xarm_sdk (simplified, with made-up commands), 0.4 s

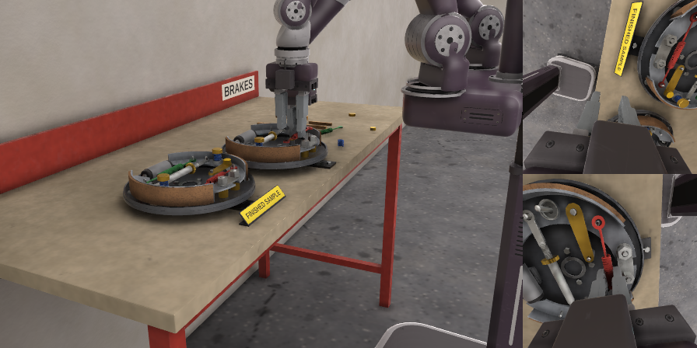R 400 163 933, -5 0 -100, -99 -9 5, 12. L 292 384 1013, 1 0 -100, 99 13 1, 32. Base. Camera -231 1315 1269, 51 -80 -32, -84 -54 -2
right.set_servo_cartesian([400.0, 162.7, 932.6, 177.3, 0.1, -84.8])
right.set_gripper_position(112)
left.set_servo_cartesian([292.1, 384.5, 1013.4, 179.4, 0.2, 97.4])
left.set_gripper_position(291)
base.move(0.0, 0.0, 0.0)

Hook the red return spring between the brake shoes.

right.set_servo_cartesian([400.2, 165.0, 929.7, 177.5, 0.4, -84.8])
right.set_gripper_position(4)
left.set_servo_cartesian([292.2, 384.1, 1013.5, 179.4, 0.1, 97.3])
base.move(0.1, 0.0, 0.0)
